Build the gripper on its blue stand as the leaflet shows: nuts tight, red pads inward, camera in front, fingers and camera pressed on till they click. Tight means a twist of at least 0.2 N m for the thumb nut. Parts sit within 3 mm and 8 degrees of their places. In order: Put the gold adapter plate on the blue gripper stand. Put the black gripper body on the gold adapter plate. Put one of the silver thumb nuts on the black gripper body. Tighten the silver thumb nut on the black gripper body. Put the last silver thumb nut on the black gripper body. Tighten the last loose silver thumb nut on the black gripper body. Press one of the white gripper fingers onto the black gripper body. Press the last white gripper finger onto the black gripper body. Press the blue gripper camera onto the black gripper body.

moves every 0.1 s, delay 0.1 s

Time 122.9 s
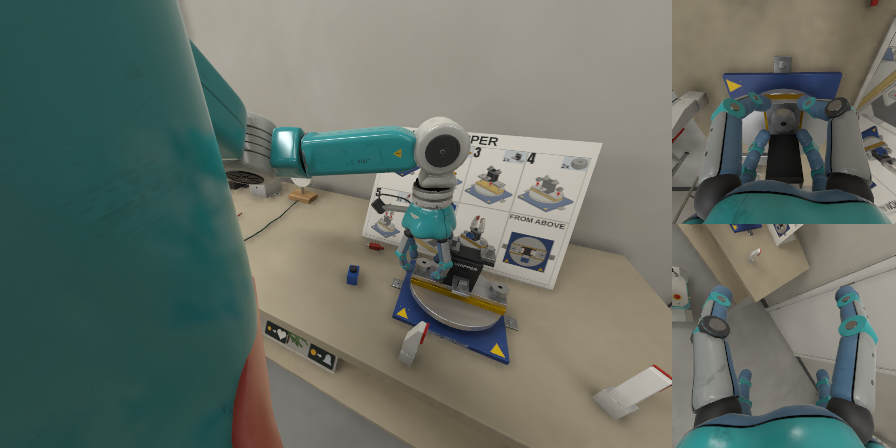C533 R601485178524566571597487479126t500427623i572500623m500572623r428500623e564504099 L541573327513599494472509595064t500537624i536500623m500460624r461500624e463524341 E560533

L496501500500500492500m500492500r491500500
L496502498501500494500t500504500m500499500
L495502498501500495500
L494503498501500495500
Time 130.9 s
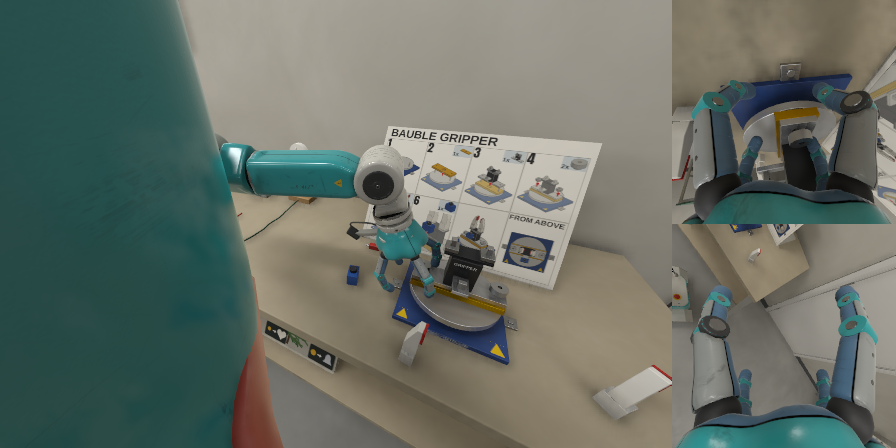C533 R601485178524566571597487479126t500427623i572500623m500572623r428500623e564504099 L536578325538593498474512596082t500548623i547500623m500452624r451500624e445527338 E560533

L499499498
L491499489
L483500479
L481500482
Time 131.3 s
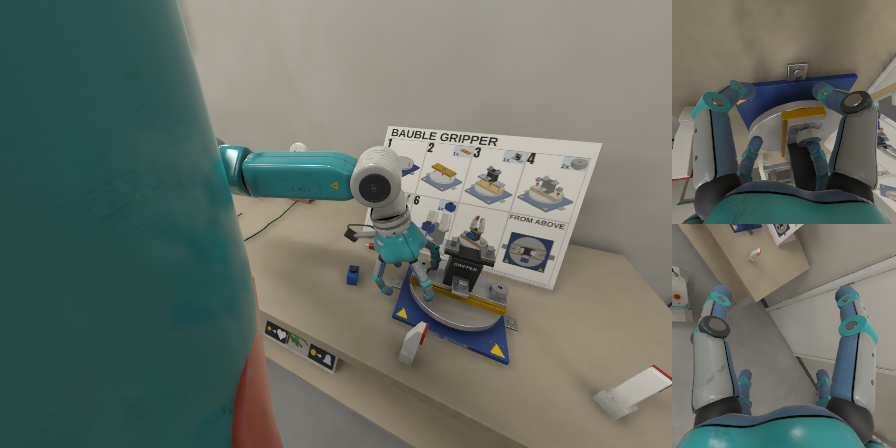C533 R601485178524566571597487479126t500427623i572500623m500572623r428500623e564504099 L533579320538592498474512596082t500548623i547500623m500452624r448500623e442528336 E560533

L483499491r505500500
L486499506r506500500
L491499516
L497499524r502500499
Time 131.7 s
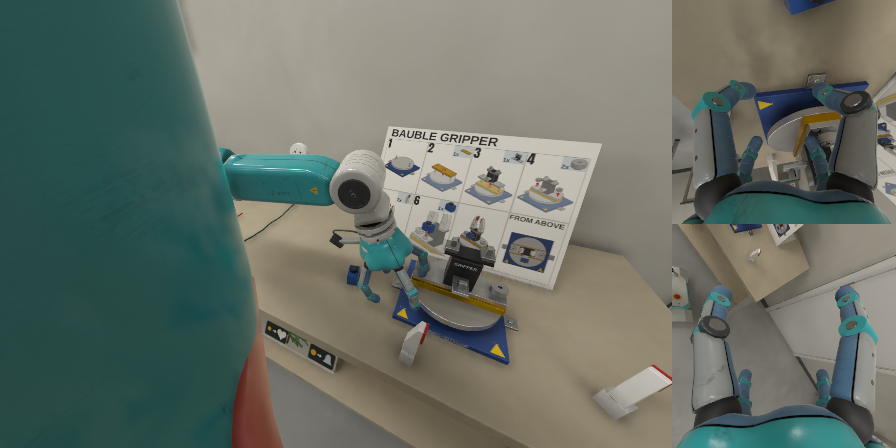C533 R601485177524566571597487479126t500427623i572500623m500572623r428500623e564504100 L528578320538592498475513596082t500547623i547500623m500452624r457500623e437527337 E560533

L503500526r497500500
L510500520r493500500
L514500508r491500500
L512499494r496500500e514503501
